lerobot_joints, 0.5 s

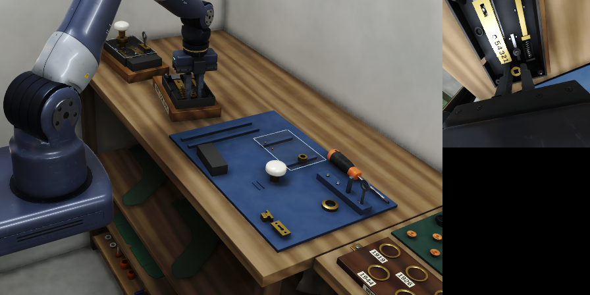R joints -28 48 76 0 56 -52, 512 238 60, 0 0 -100, 98 -19 0, 19. Torso joints 526. Base. Camera -147 -972 755, 45 72 -53, 87 -50 7
{"j1.pos": -27.7, "j2.pos": 47.8, "j3.pos": 76.5, "j4.pos": 0.0, "j5.pos": 55.8, "j6.pos": -51.6, "grip.pos": 17, "t1.pos": 526.5, "forward.pos": 0.0, "left.pos": 0.0, "turn_left.pos": 0.0}

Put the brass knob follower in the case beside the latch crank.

{"j1.pos": -27.5, "j2.pos": 47.8, "j3.pos": 76.7, "j4.pos": 0.4, "j5.pos": 55.4, "j6.pos": -52.0, "grip.pos": 31, "t1.pos": 526.5, "forward.pos": -0.2, "left.pos": 0.1, "turn_left.pos": 0.0}
